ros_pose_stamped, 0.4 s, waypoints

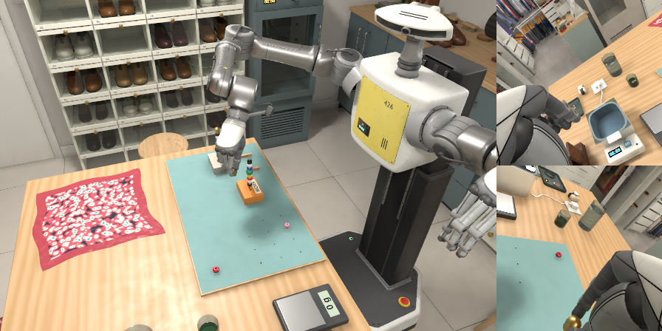R 595 -45 164, 1 0 -100, 75 66 1, 4, tips 16 36 134, 17 65 135, 7 49 68, -11 46 60. L 398 546 416, 0 0 -100, -100 0 0, 104, tips 9 10 133, 25 -112 135, 6 -113 135, -11 -113 131. Base. Camera 911 792 888, -31 -72 -62, -92 40 -1
right_pose: {position: {x: 0.5953, y: -0.0445, z: 0.1638}, orientation: {x: 0.410, y: 0.912, z: 0.003, w: 0.003}}
right_gripper: {position: 0.0043}
right_thumb: {thumb_x: 0.0162, thumb_y: 0.0361, thumb_z: 0.1341}
right_index: {index_x: 0.0168, index_y: 0.0646, index_z: 0.1354}
right_middle: {middle_x: 0.0070, middle_y: 0.0486, middle_z: 0.0676}
right_ring: {ring_x: -0.0109, ring_y: 0.0462, ring_z: 0.0601}
left_pose: {position: {x: 0.3982, y: 0.5459, z: 0.4158}, orientation: {x: 0.707, y: -0.707, z: 0.000, w: 0.002}}
left_gripper: {position: 0.1037}
left_thumb: {thumb_x: 0.0088, thumb_y: 0.0099, thumb_z: 0.1331}
left_index: {index_x: 0.0249, index_y: -0.1125, index_z: 0.1348}
left_middle: {middle_x: 0.0065, middle_y: -0.1126, middle_z: 0.1353}
left_ring: {ring_x: -0.0114, ring_y: -0.1133, ring_z: 0.1313}
base: {forward: 0.0000, left: 0.0000, turn_left: 0.000}

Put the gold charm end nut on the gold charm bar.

right_pose: {position: {x: 0.5475, y: -0.0932, z: 0.1927}, orientation: {x: 0.350, y: 0.937, z: 0.002, w: -0.001}}
right_gripper: {position: 0.0000}
right_thumb: {thumb_x: 0.0172, thumb_y: 0.0510, thumb_z: 0.1298}
right_index: {index_x: 0.0193, index_y: 0.0492, index_z: 0.1301}
right_middle: {middle_x: 0.0070, middle_y: 0.0481, middle_z: 0.0679}
right_ring: {ring_x: -0.0109, ring_y: 0.0461, ring_z: 0.0604}
left_pose: {position: {x: 0.3978, y: 0.5457, z: 0.4160}, orientation: {x: 0.707, y: -0.707, z: -0.001, w: 0.001}}
base: {forward: 0.0000, left: 0.0001, turn_left: 0.000}
